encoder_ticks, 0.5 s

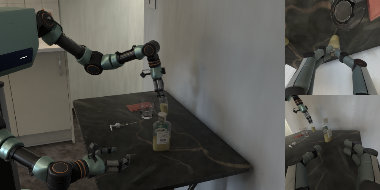R joints 28 0 51 89 -69 -7, 634 -19 845, 35 93 -10, 93 -36 -6, 60, tips 0 -39 145, 12 38 146, -12 38 146. L joints 29 36 82 32 -98 -82, 581 485 891, 24 5 -97, -24 97 -1, 6, tips 0 15 145, 12 -6 145, -12 -10 146. Torso joints 682. Camera 1106 -795 1427, -41 83 -36, 90 45 1
2364,2049,2626,3056,1266,1970,60,0,-39,145,12,38,146,-12,38,146,2383,2461,2980,2413,930,1121,6,0,15,145,12,-6,145,-12,-10,146,682

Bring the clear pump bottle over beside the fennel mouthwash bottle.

2364,2049,2626,3056,1266,1970,60,0,-39,145,12,38,146,-12,38,146,2361,2305,3099,2319,864,1059,0,0,-10,132,12,9,138,-12,14,133,682
